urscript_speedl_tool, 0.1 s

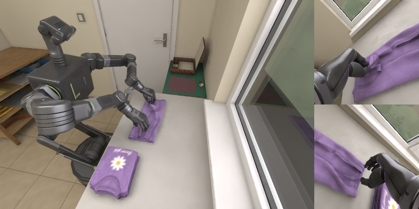R -92 647 542, 1 100 0, 98 -1 -22, 34, tips 15 22 124, 21 71 125, 4 72 126, -13 72 121, -28 74 109. L -39 692 797, 19 98 -4, -96 20 21, 0, tips 14 -41 125, 21 -50 126, 3 -48 126, -12 -47 122, -28 -49 109. Base. Camera 749, 1 66 75, 100 -1 0

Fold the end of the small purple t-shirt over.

speedl(in_tool([0.000, 0.000, 0.000, 0.00, 0.00, 0.00]), a=5) # right
rq_move(164) # right
set_thumb([0.000, 0.000, 0.000]) # right
set_index([0.000, 0.000, 0.000]) # right
set_middle([0.000, 0.000, 0.000]) # right
set_ring([0.000, 0.000, 0.000]) # right
set_little([0.000, 0.000, 0.000]) # right
speedl(in_tool([-0.005, 0.037, 0.018, 0.59, -0.02, 0.01]), a=5) # left
rq_move(255) # left
set_thumb([0.000, 0.000, 0.000]) # left
set_index([0.000, 0.000, 0.000]) # left
set_middle([0.000, 0.000, 0.000]) # left
set_ring([0.000, 0.000, 0.000]) # left
set_little([0.000, 0.000, 0.000]) # left
set_base([0.000, 0.000, 0.00])
